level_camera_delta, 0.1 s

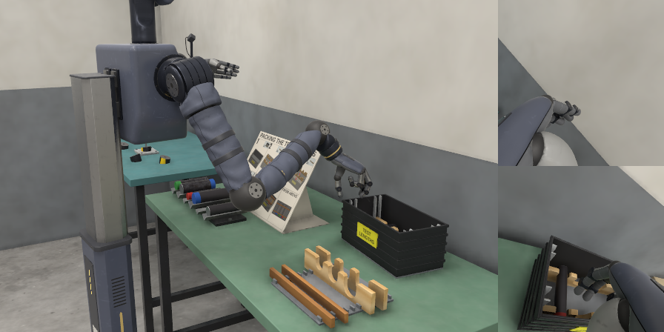R 309 467 1407, 3 100 1, 100 -3 -3, 47, tips 15 16 124, 24 78 126, 6 78 126, -10 40 66, -21 39 59. L -64 127 1958, 96 24 -17, -18 1 -98, 96, tips 15 12 123, 21 -106 124, 4 -106 125, -13 -107 122, -28 -104 102. Base. Camera 637, 0 26 97, 100 1 0

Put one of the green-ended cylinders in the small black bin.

R467506503501465499500t500500500i500500500m500500500r500500500l501500500 L500500500 B500500500
